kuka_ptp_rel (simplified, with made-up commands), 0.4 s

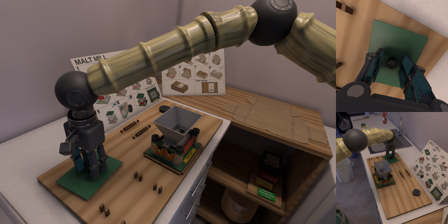R joints 115 5 50 73 -52 -67 134, 861 89 959, 0 0 -100, 99 10 0, 44. Torso joints 611. Base. Camera 519 312 1363, 40 -77 -50, -86 -50 9

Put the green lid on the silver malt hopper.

PTP_REL {A1 -0.07, A2 0.01, A3 -0.01, A4 -0.09, A5 0.02, A6 0.01, A7 -0.10}
GRIP(0.0)
